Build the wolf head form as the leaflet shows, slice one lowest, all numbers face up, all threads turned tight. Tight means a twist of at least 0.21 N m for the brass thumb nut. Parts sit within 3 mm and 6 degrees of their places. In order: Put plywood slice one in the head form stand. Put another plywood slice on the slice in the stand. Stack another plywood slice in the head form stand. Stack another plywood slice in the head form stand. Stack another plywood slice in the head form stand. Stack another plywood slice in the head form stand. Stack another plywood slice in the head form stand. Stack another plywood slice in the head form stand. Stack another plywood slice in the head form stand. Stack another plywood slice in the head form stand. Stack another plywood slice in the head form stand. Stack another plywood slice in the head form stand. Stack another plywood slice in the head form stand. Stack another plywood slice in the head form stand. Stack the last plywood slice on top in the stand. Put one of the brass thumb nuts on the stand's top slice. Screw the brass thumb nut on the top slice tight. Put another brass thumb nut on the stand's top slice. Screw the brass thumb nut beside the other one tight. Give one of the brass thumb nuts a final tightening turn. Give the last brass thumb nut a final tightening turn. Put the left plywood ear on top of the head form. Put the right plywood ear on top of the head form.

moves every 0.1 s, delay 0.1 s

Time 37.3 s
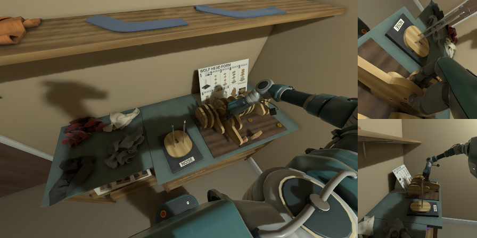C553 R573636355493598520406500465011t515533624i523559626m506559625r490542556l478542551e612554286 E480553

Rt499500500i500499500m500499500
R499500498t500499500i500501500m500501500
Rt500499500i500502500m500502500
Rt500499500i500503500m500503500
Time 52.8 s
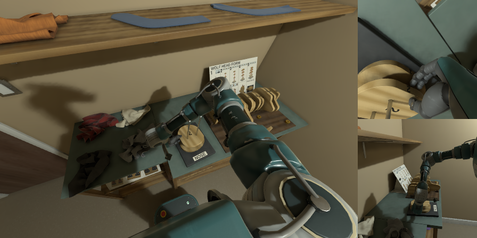C553 R499661335574541553456589493021t513528623i525563626m507566626r490543556l478541551e535571331 E480553

R497500498496500505500t501501501m500499500r500500502l501500502
R498500498496500506500m500499500r500499506l501499505
R499500499497500505500t501500500r500499504l501499503
R499500500497500505500t501501500i500499500m500499500r500498507l501499505
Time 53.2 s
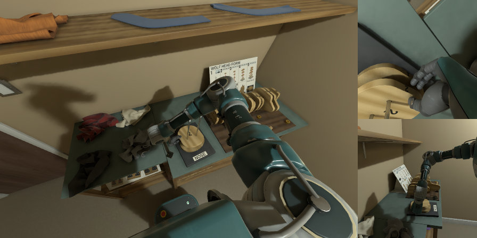C553 R498662335571548551450586489021t514529624i524565626m506565626r490542558l478541553e539570331 E480553

R498500499496500505500i500498500m500498500r500500502l500500502
R499500499496500505500r500500502l500500502
Rr500500501l500500501
hold
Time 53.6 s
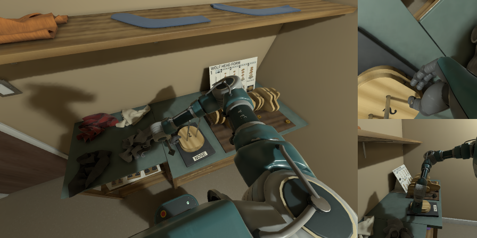C553 R497662335567557548443580484018t515530624i524563626m506563626r490541564l478540558e544569331 E480553

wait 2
R500500499
R500501499
hold
R500500499
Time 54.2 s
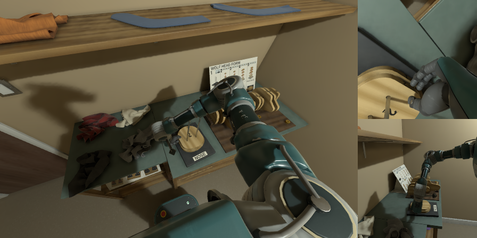C553 R497663335566558548442580483018t515530625i524563626m506563626r490540566l478539559e544569331 E480553

hold
hold
R495490497t500496500i500504500m500504500
R491480495
R490469495500500502500e501483503
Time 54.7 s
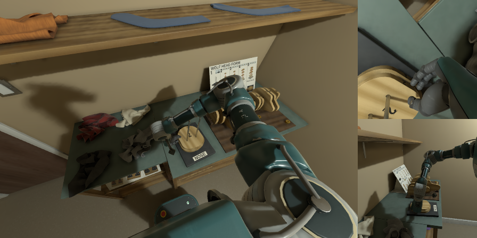C553 R496660335566558548442580483022t515528625i524565626m506565626r490540566l478539559e544569331 E480553

R494462496e507477503
R497454498500499503500e513473502
R498450498499499504500e518469501
R499448498499499504500
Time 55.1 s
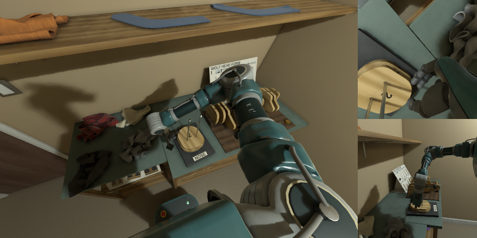C553 R494643334563561548439577482026t514526625i524567626m506567626r490540566l478539559e547560332 E480553

R499447499500499504500
R499447499500499503500
R499447499499499503500
R500448500499499504500e518473493
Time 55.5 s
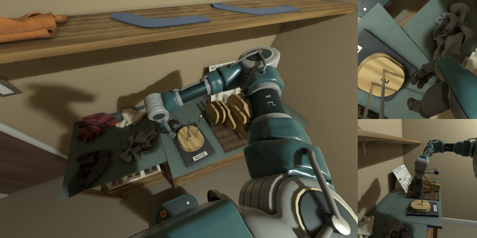C553 R494620334558565549434573481026t514526625i524567626m506567626r490540566l478539559e555547331 E480553

R505450503500499504500e523474491
R516457510500499505500
R527467517499499506500
R537479523499499507500
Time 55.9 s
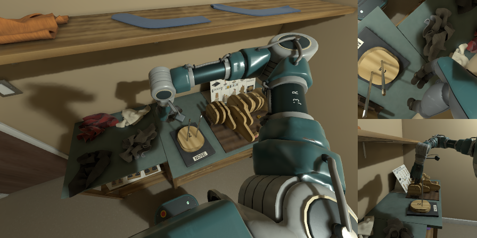C553 R498601337552570549429567479026t514526625i524567626m506567626r490540566l478539559e566537327 E480553

R542488526499498507500
R543493527499498506500
R542495527499498506500
R542497528500498506500
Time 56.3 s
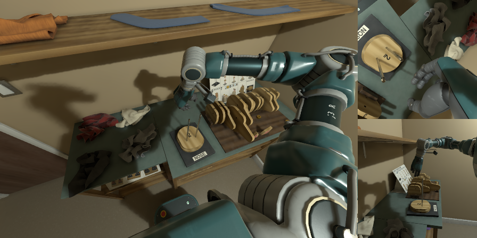C553 R515596349543576549423559475026t514526625i524567626m506567626r490540566l478539559e587540315 E480553

R543499528500498506500
R541506528500498506500e526509473
R538516527499498506500t501499500i500502500m500501500e518507479
R532526526499499506500
